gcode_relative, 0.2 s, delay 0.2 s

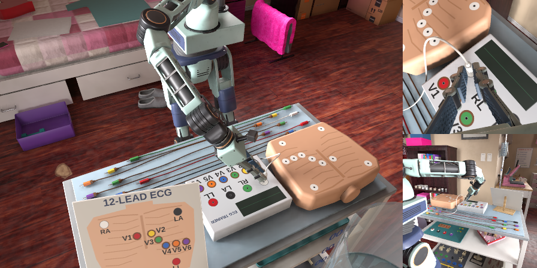R 676 -115 99, 28 56 -78, 90 -43 2, 13. Base. Camera 1157 -542 860, -65 31 -69, 43 90 0

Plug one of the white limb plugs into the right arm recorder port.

G91 G1 X-0.2 Y-0.6 Z-9.0 A0.0 B0.0 C0.0 S0.2
